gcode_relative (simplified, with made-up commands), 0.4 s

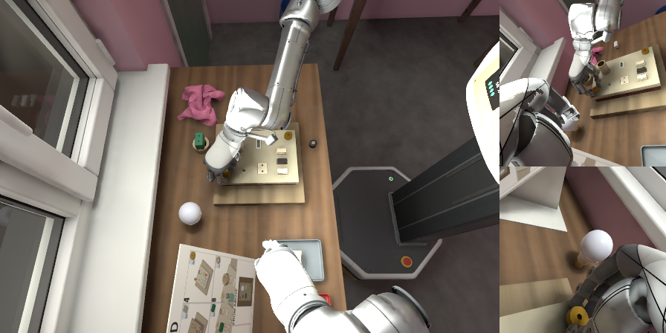R 665 -7 84, 0 -1 -100, 71 70 -1, 16, tips 16 35 133, 26 67 135, 6 66 134, -11 45 62. L 531 268 288, 0 0 -100, -51 86 1, 73, tips 9 10 133, 16 -111 135, 7 -47 80, -11 -43 71. Base. Camera 578 290 871, 2 -37 -93, -100 0 -3

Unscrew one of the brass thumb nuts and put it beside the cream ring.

T1 G91 G1 X2.0 Y-0.9 Z-0.3 A-0.3 B0.1 C29.1 S1.4
T1 M100 (ring) 0.0 1.6 -1.5
T2 G91 G1 X0.0 Y0.8 Z-0.2 A0.0 B0.0 C0.0 S72.5
